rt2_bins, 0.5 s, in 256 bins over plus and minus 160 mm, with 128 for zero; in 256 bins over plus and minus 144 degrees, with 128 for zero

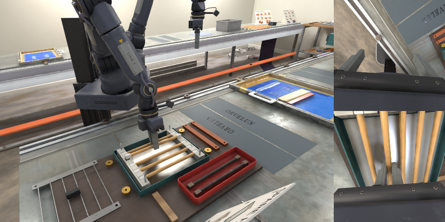R 297 -448 53, 13 -16 -98, 64 -74 21, 10. L 442 57 330, 0 0 -100, 0 -100 0, 110. Base. Camera 440 -1064 544, -13 87 -48, 99 13 -3

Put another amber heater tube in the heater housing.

0 127 129 127 128 128 128 254 128 128 128 128 128 128 0 128 128 128
